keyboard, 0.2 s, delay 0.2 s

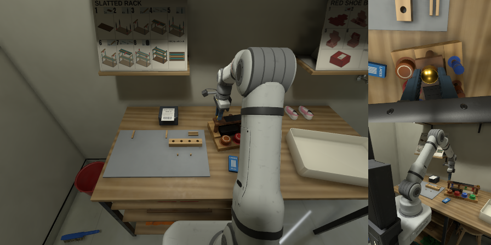R 183 565 636, 0 100 0, -12 0 99, 27. Base. Head 0 44. Camera 733, 0 69 72, 100 0 0

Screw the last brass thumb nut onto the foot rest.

> f5 x11
